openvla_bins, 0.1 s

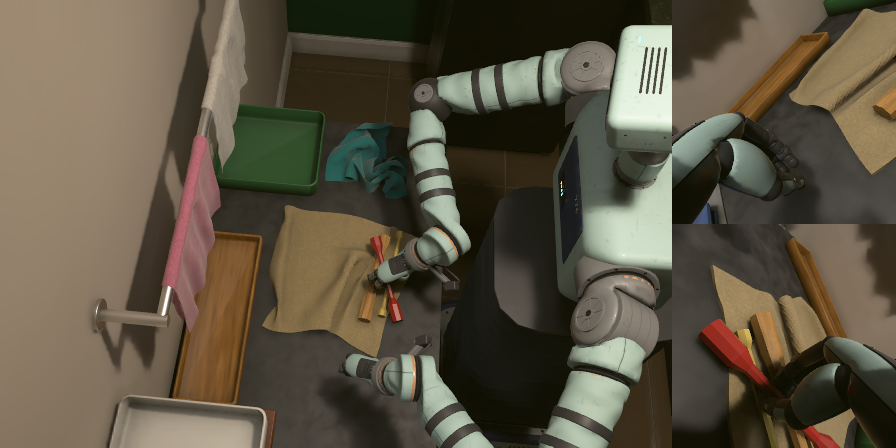R 107 119 1562, -6 30 95, -97 22 -13, 7, tips 13 29 103, 18 49 104, 3 50 104. L 48 279 1421, 3 34 94, 96 26 -13, 6, tips 13 -30 105, 18 -49 105, 3 -49 105. Base. Camera 1471, 2 -46 -89

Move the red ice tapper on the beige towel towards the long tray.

128 124 121 125 130 130 0 128 128 128 128 128 128 128 128 128 128 127 129 127 126 127 19 128 128 128 128 128 128 128 128 128 128 128 128
